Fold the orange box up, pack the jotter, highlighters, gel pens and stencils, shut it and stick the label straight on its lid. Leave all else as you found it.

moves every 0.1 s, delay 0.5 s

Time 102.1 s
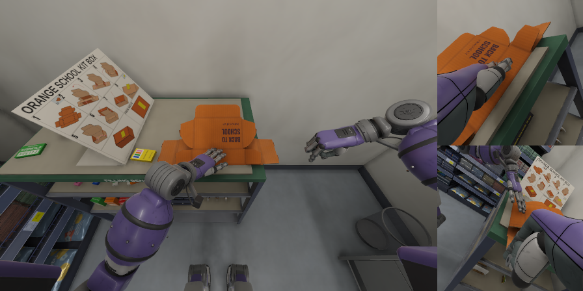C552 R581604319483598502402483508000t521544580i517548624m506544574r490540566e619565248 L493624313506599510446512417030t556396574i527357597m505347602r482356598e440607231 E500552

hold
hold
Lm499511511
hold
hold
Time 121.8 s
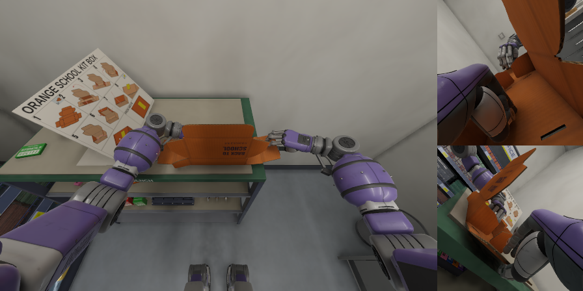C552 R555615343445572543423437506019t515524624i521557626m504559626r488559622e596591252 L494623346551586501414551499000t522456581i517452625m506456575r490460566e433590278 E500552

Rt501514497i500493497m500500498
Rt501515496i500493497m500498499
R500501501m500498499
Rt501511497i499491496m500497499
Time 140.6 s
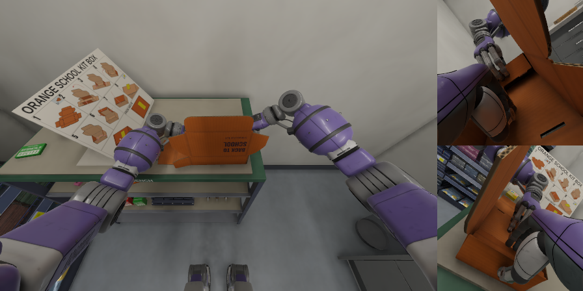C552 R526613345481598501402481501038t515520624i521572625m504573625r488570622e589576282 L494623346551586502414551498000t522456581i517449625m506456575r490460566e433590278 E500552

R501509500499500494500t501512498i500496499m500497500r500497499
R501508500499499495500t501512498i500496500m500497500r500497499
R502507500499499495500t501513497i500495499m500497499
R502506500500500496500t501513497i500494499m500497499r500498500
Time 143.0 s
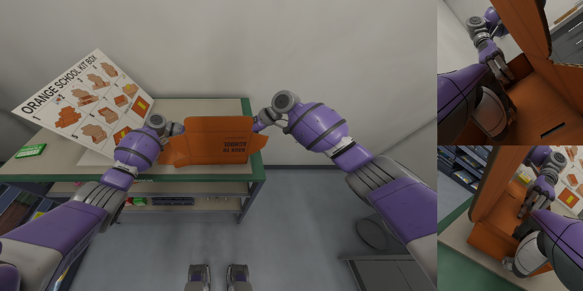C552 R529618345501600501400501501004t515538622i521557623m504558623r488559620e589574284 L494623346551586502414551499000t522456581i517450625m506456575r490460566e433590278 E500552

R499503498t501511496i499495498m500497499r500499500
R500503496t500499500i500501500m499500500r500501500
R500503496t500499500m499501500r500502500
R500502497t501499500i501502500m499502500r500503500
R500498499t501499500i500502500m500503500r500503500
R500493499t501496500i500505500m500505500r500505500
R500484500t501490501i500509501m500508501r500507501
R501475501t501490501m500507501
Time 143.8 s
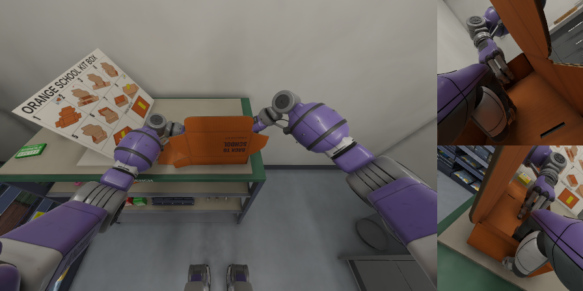C552 R529618345500600501400500501005t514537622i520557624m504558624r488559620e589574284 L494623346551586502414551499000t522456581i517449625m506456575r490460566e433590278 E500552

R501470501t500493501m500505501r500504501
R501470500i500503501r500502500
R507478499
R515492498m501501501
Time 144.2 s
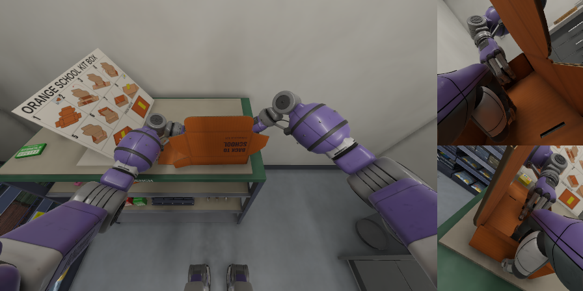C552 R529617343500600500400500501011t515534623i521560624m504561624r488563620e590574284 L494623346551586502414551499000t522456581i517449625m506456575r490460566e433590278 E500552

R514501498
R507507500
R501510501
R499510500
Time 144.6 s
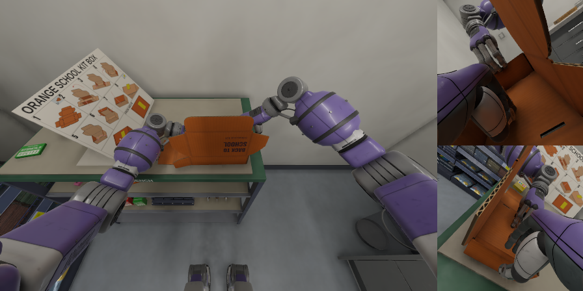C552 R530605343500600501400500501028t515525624i521568625m503568625r488569621e592570285 L494623346551586502414551499000t522456581i517449625m506456575r490460566e433590278 E500552

R500507500
Rm499502501
hold
Rm499503502
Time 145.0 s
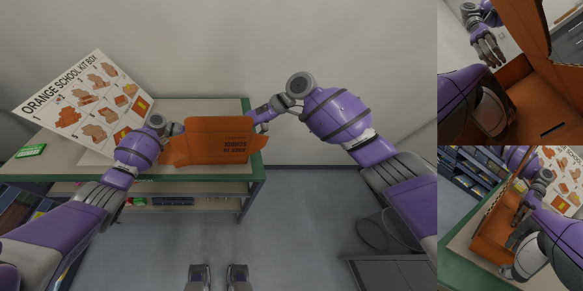C552 R534604343500600501400500501030t515524624i521569625m504569626r488569621e594570284 L494623346551586502414551499000t522456581i517450625m506456575r490460566e433590278 E500552

Rm500504502
R501508501
R501513501m500505503
R502516500 Li500498500
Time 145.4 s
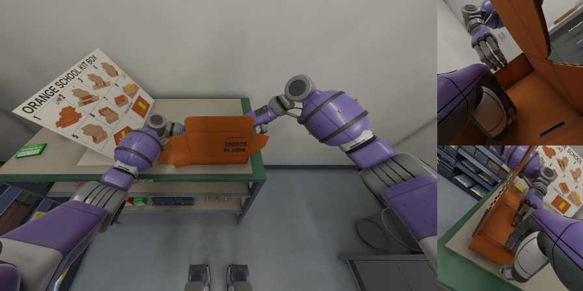C552 R534606343499600501400499501029t515524624i521569625m504567624r488569621e594570284 L494623346551586502414551499000t522456581i517449625m506456575r490460566e433590278 E500552

R503519500
R503519500m499508506
R504518500
R505512500m499511509 Li500499500
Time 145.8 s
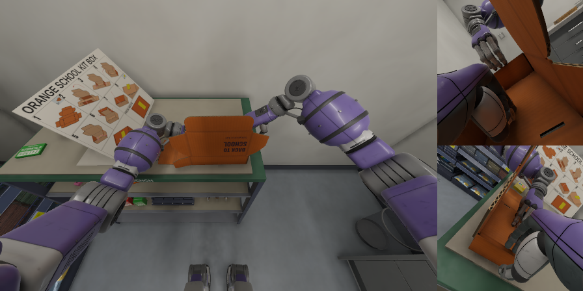C552 R533606343499600501400499501029t515524624i521569625m504567623r488569621e594571284 L494623346551586502414551499000t522456581i517449625m506456575r490460566e433590278 E500552

R505506500m499512509
R505502500
R503500500m499513507
R501500501
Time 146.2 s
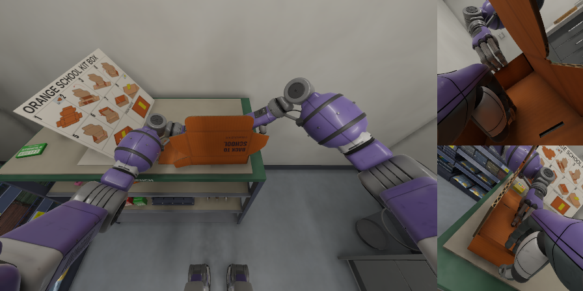C552 R533607343498600502400498501028t515524624i521569625m504565620r488569621e594571284 L494623346551586502414551499000t522456581i517449625m506456575r490460566e434590278 E500552

R499501501
R499504500m499506501
R500505500m500494497
R501508500m501492496
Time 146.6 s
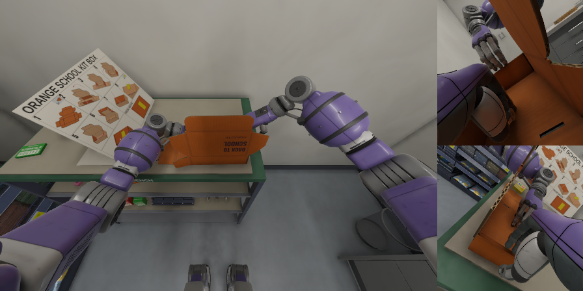C552 R534605343499600501400499501030t515524624i521569626m504569626r488569621e594570284 L494623346551586502414551498000t522456581i517450625m506456575r490460566e433590278 E500552

R501511501m501493496
R501513501
R502516501m500496498
R504513500r500501501
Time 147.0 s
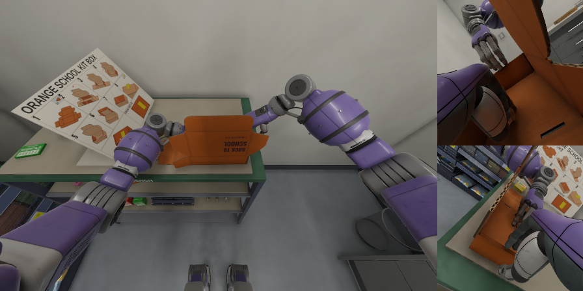C552 R534605343500600500400500501034t515524624i521569626m503578630r488569621e594570284 L494623346551586502414551499000t522456581i517450625m506456575r490460566e433590278 E500552

Rm500496499
Ri500497499r500498500
Ri500496499m500495499r500497500
hold
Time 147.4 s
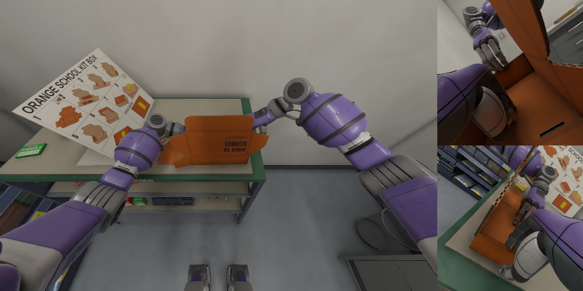C552 R533608343499600501400499501032t515524624i521571626m504572625r488569621e594572283 L494623346551586502414551499000t522456581i517449625m506456575r490460566e434590278 E500552

R500503501i500495499m501494499r500496500
R494503501
R491507502m501494499r500496499
R491513503i500498500r500499499
R494516503i500502501m499501501r500501500
R497516502m499504501e497503500
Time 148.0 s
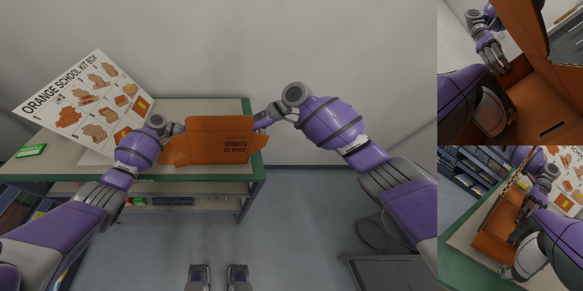C552 R533610343499600501400499501032t515524624i521571625m504572625r488572622e593572283 L494623346551586502414551499000t522456581i517449625m506456575r490460566e433590278 E500552

R500511501e500501500
Rr500501500
R500502500
hold
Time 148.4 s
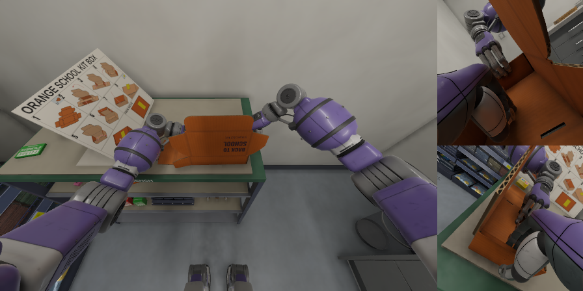C552 R530614343500600500400500501027t515524624i521567625m505565624r488568621e590574284 L494623346551586502414551499000t522456581i517450625m506456575r490460566e433590278 E500552

hold
hold
hold
hold
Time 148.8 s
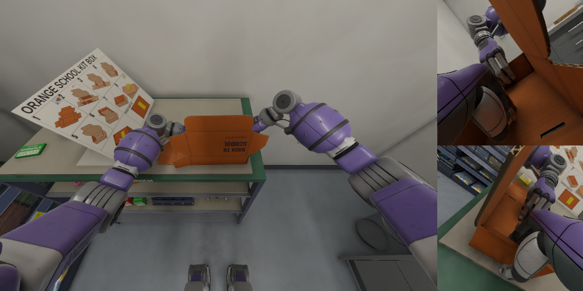C552 R530617344500600500400500501029t515524624i521569626m504569625r488569622e590574284 L494623346551586502414551498000t522456581i517450625m506456575r490460566e433590278 E500552

hold
R499500500t500503500i500495500m500496500r500496500 L499497498499499501500
R498500500t500504500i500494500m500495500r500495500 L496486498499498502500i499497500
Ri500494500m500495500r500495500 L481469498499497509500
Rt500503501i500494500m500495500r500495500 L463458498499495516500i500499501
Rt500503501i500494500m500495500r500495500 L449462496498492518500
Rt500504500i500494500m500495500r500495500 L440472494497490517500i500501500
Rt500506500i500494500m500495500r500495500 L439479492497489516500
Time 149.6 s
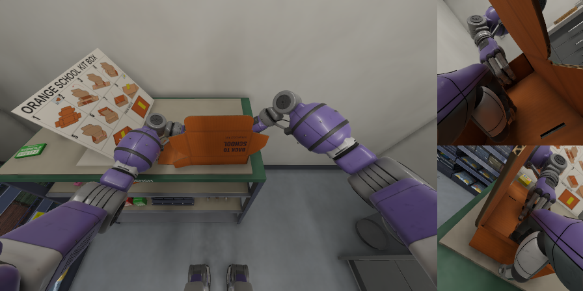C552 R529617343500600500400500501026t515526624i521567626m504567625r488568622e590574283 L494621345550587501413550497000t522456581i517451625m506456575r490460566e432590276 E500552

R500501500t500506500i500494500m500495500r500495500 L440481487497488515500
Rt500505500i500494500m500495500r500495500 L450484471497486510500
Rt500500499i500498499m500494500r500495500 L462489454498485504500
Rt500508498i499494498m500498499r500492500 L472490448500481500500
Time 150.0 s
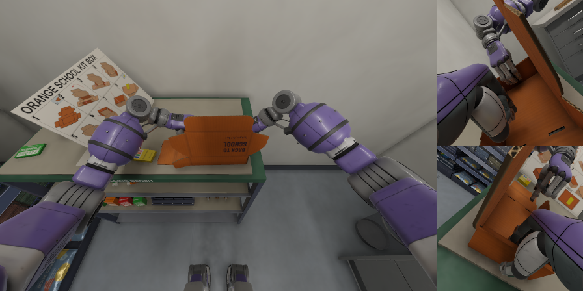C552 R529617343500600500400500501017t515529625i521560626m504562625r488563622e590574283 L480608344533594504406533490000t522456581i517451625m506456575r490460566e420585276 E500552

Rt502520493i499488495m501496497r500497499 L477489454501476498500
Rt503533487i499485493m501495496r501496498 L479487464501472498500e477486437
Rt504536484i499484492m501494496r501495498 L478485471501468498500e490492443
Rt504536484i498483492m500493497r501496498 L477486476500467498500e502503450
